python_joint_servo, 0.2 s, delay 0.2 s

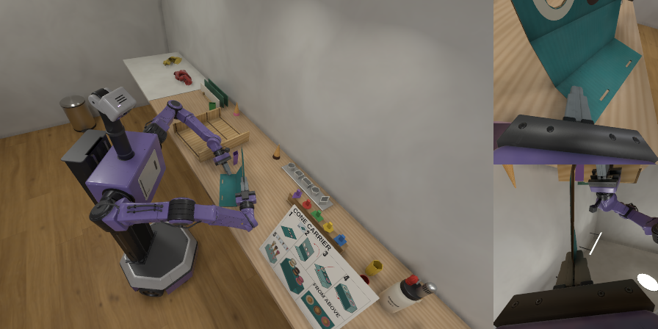R joints 108 1 22 65 -132 108 0, 561 62 197, -18 95 26, -97 -14 -20, 6. L joints 130 94 28 126 86 32 -33, 464 258 21, 51 -55 -66, -74 -68 -1, 0. Torso joints 663. Base. Camera 565 -686 1065, 0 70 -71, 100 7 7
right.servo_j([1.892, 0.018, 0.387, 1.132, -2.304, 1.877, 0.009])
right.gripper.move(0.006)
left.servo_j([2.277, 1.644, 0.491, 2.200, 1.496, 0.556, -0.581])
left.gripper.move(0.000)
torso.move(0.663)
base.move(0.000, 0.000, 0.000)

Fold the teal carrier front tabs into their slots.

right.servo_j([1.924, 0.095, 0.461, 1.267, -2.457, 1.843, -0.373])
right.gripper.move(0.000)
left.servo_j([2.274, 1.628, 0.481, 2.192, 1.505, 0.547, -0.578])
